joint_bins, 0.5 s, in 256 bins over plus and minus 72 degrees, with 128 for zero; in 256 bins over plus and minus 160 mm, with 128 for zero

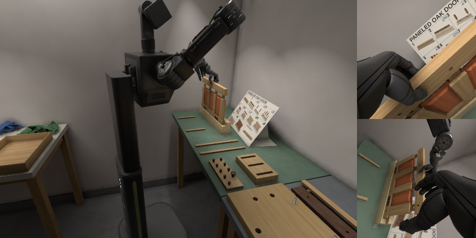R joints 137 19 -113 131 71 -49 68, 395 44 424, 28 -11 -95, 60 79 9, 63, tips 13 2 104, 18 77 105, 3 77 105, -11 77 102, -23 78 90. L joints 92 48 -96 82 87 -46 14, 647 225 319, 2 -8 -100, -92 38 -5, 15, tips 13 -24 104, 19 -52 106, 4 -52 105, -11 -50 101, -23 -48 91. Torso joints 923. Base. Camera -272 -905 640, 44 81 -39, 88 -48 0

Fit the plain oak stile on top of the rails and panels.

128 128 128 128 128 128 128 200 128 128 128 128 128 128 128 128 128 128 128 128 128 128 128 126 126 128 125 131 127 126 0 127 128 129 128 128 128 128 128 128 128 129 128 126 128 128 128 128 128 128
